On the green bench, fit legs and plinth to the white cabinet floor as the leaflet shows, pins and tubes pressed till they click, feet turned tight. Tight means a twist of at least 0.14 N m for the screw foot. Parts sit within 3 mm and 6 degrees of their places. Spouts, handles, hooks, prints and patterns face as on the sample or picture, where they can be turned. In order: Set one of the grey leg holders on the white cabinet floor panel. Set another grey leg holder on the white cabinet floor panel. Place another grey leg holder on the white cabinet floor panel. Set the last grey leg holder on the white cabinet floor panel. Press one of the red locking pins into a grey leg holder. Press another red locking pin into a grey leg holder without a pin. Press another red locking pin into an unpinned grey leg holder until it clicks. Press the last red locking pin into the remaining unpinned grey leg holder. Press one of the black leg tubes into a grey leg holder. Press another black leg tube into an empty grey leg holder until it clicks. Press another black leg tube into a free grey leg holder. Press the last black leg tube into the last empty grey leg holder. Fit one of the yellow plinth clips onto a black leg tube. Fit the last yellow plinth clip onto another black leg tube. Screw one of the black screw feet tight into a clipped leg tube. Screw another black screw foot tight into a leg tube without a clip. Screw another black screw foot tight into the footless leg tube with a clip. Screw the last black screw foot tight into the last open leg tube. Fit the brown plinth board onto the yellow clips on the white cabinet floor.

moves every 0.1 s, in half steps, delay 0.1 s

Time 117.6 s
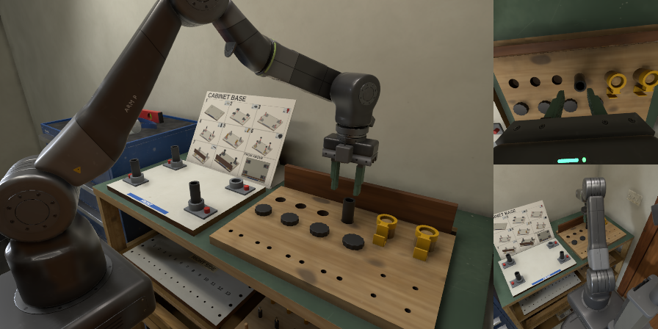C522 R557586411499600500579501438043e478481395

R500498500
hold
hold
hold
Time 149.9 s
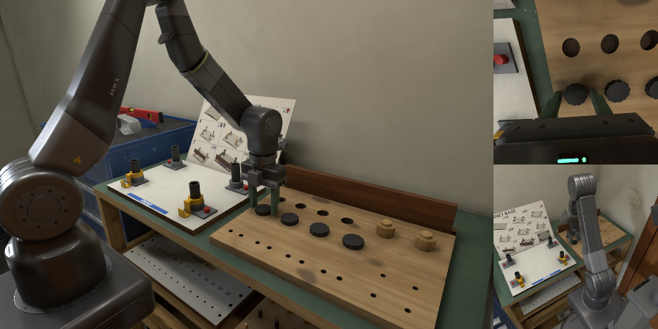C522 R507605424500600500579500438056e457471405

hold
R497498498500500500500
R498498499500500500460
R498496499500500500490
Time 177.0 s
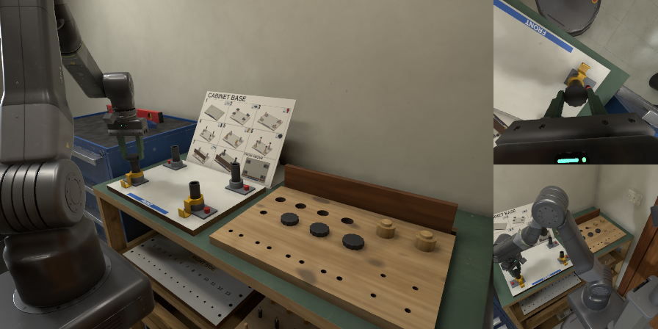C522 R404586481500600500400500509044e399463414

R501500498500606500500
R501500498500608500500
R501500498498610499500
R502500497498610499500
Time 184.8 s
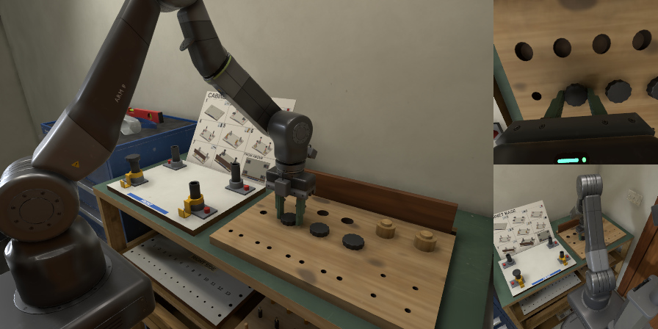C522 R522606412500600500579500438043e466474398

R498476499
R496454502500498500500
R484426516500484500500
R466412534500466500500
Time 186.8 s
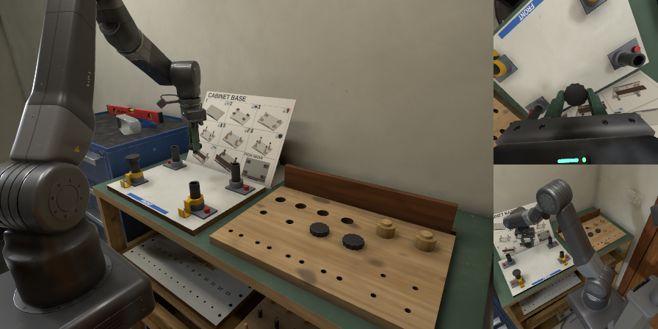C522 R451580490501600499455501589043e421467420

R417492588502408501500
R422492582502414501500
R439492565502432501500
R461494541502456501500
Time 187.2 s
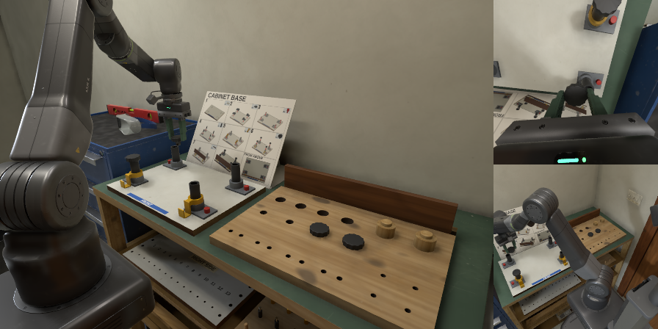C522 R433579509501600500409501541043e413473430

R482496519502478501500
hold
hold
hold
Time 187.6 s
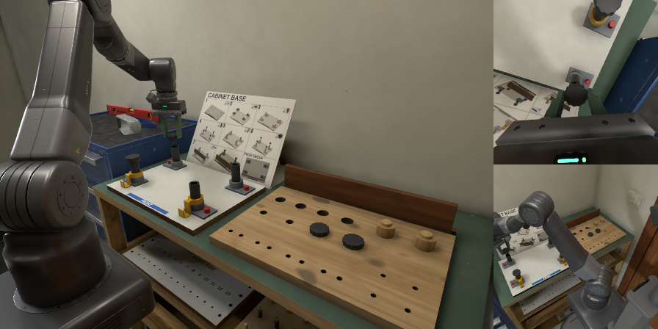C522 R430578513500600500404500527043e411475434

hold
R501498496
R502498494
hold
R502498497
hold
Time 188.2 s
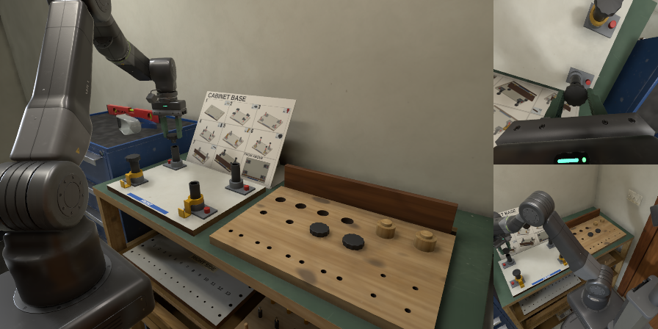C522 R430578513500600500404500528043e411475433

hold
R501504496
R500512497
R500516497
R500514497
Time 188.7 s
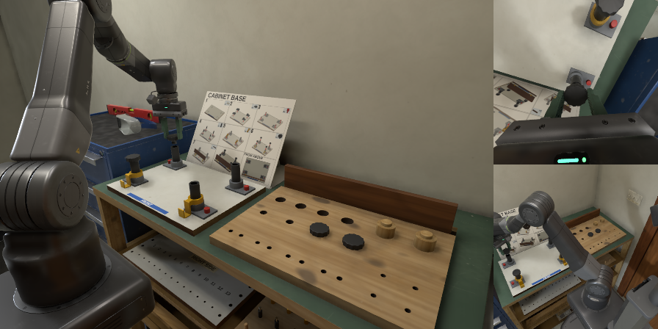C522 R430579513500600500404500528043e411475434

R500514497
R500514497500508500508
R500508497500546500500
R501502498500586500500
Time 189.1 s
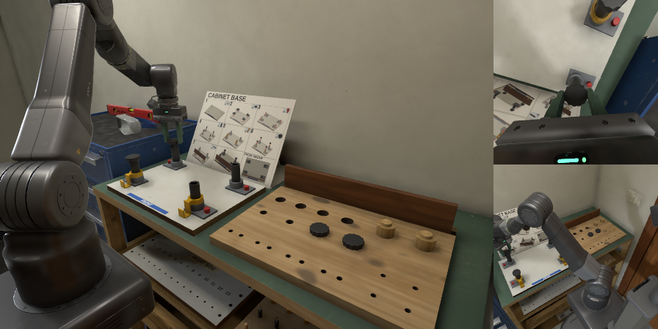C522 R430584513500600500405500530043e411477435

R501500498500602500500
R501500498500606500500
R501500496500608500500
R501500496500608500500
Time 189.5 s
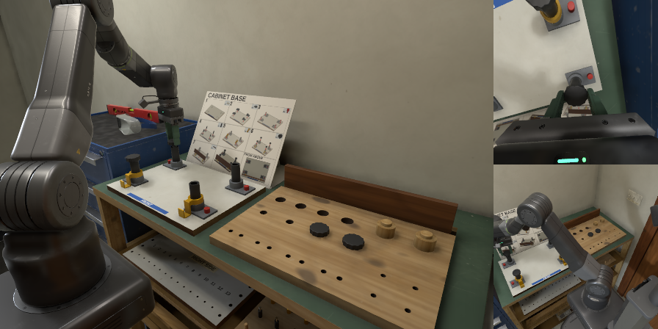C522 R430584513500600500448500585044e411477436

R501500498500608500500
R501500498500608500500
R500500497500606500500
R500500497501606498500
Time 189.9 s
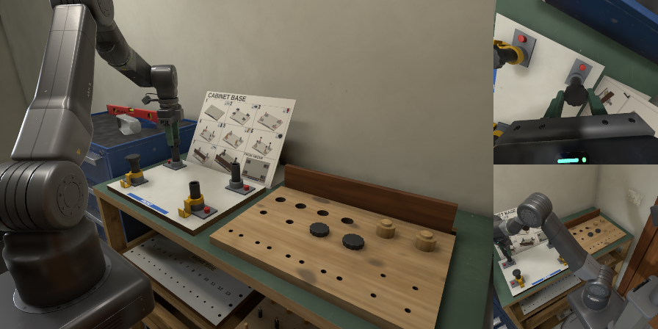C522 R430584513500600499527501596044e411477436

R501500498501608498500
R502500497500608500500
R502500497500608500500
R500500497501608498500
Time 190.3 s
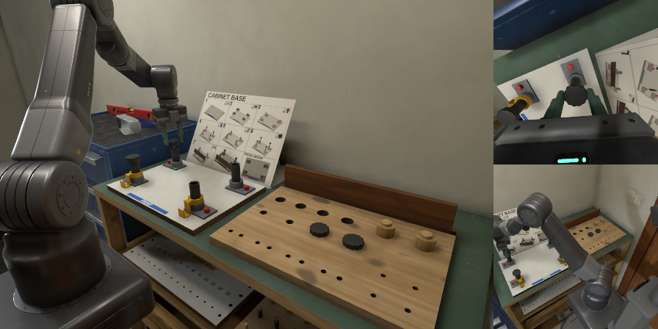C522 R430584513500600500589500546044e411477436

R500500497501606498500
R502500497500606500500
R502500497500608500500
R501500498500608500500
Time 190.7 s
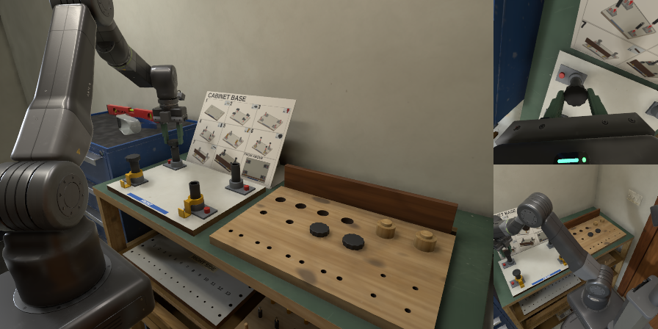C522 R430584513500600500597500477044e411477436

R500500497501606498500
R500500497500608500500
R500500497500608500500
R501500498500606500500
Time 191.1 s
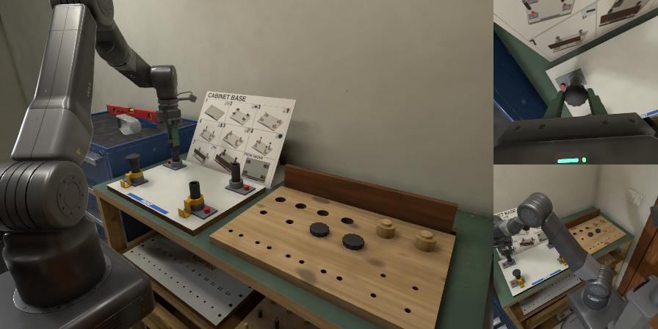C522 R430584513500600500540500408044e411477436

R502500497500606500500
R501500498500608500500
R500500497500608500500
R500500497500608500500
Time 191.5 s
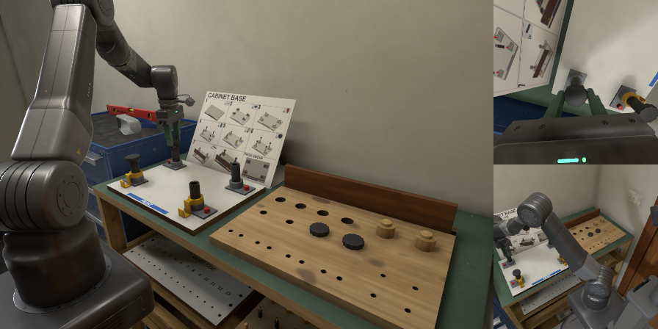C522 R430584513500600500471500404044e411477436

R500500497500608500500
R500500497500600500500
R500500497500562500500
hold
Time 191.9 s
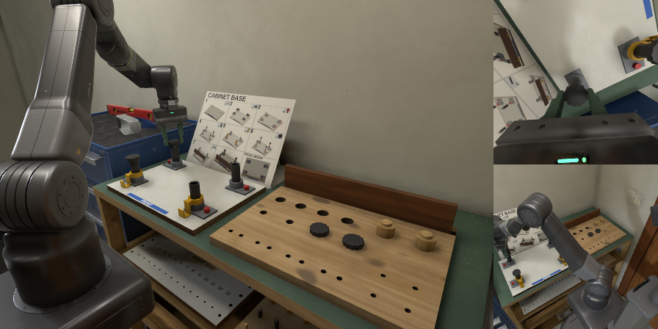C522 R430584513500600500407500464044e411477436

hold
R501500498500500500500
hold
R501500498500500500510
R500500497500498500508
hold
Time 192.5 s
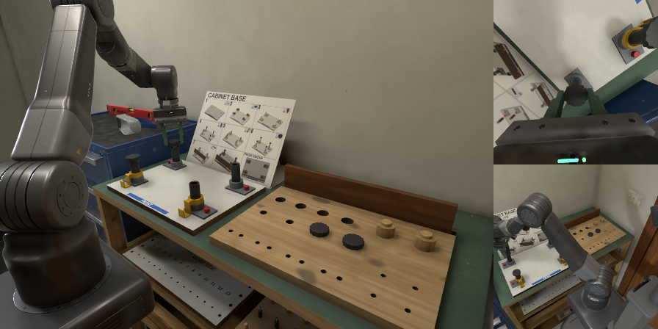C522 R430584513500600499404500473044e411477436

hold
hold
hold
R502496497502492501500
